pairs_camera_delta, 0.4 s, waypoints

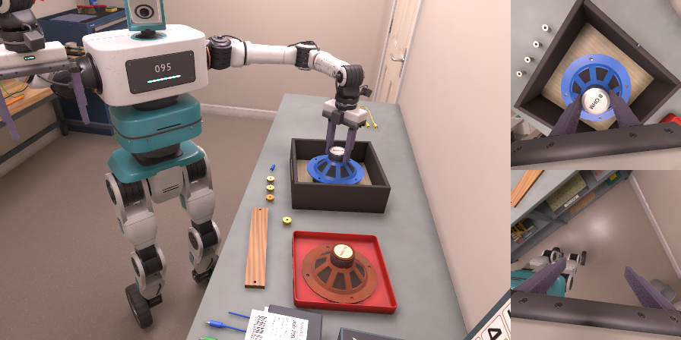R -443 -97 776, -2 83 55, -82 31 -49, 128. L 267 -52 1159, -2 84 55, 67 42 -61, 57. Base. Camera 717, 2 -83 -55

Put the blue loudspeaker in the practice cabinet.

R: position x=-1 y=+0 z=+0 | L: position x=-1 y=+7 z=+3 rotation rx=+0.0 ry=+0.4 rz=+0.2 grip=-10 | base forward=+0 left=+0 turn_left=+0.0
